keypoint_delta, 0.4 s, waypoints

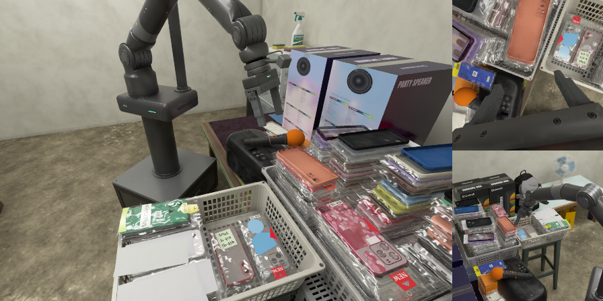R 120 254 582, 28 93 -23, -62 -1 -79, 89. Camera 715, -1 53 85, 100 3 0

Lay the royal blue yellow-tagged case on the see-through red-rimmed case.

R587495594497489552586489510
